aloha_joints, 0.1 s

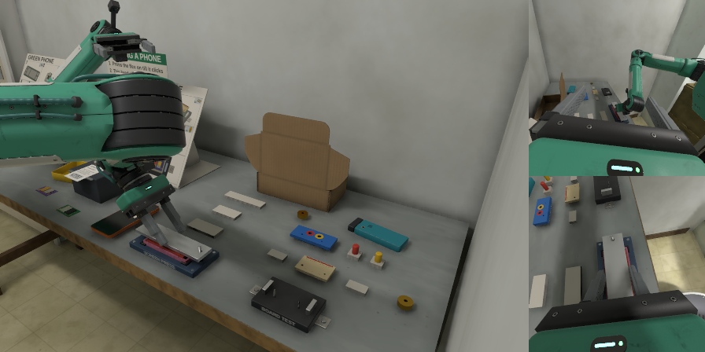R joints 90 22 -118 108 -116 102 157, 538 -181 49, 26 -61 -75, -92 -39 0, 43. L joints 46 31 -12 95 118 -80 134, 605 174 380, -1 -100 -8, -100 1 -2, 110. Torso joints 620. Camera 317 -842 517, 52 73 -44, 82 -57 1
[0.808, 0.549, -0.212, 1.666, 2.060, -1.402, 2.340, 1.00, 1.578, 0.385, -2.054, 1.879, -2.016, 1.778, 2.740, 0.39, 0.620]

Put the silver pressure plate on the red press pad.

[0.811, 0.550, -0.212, 1.668, 2.060, -1.402, 2.344, 1.00, 1.596, 0.384, -2.058, 1.886, -1.998, 1.772, 2.752, 0.30, 0.618]
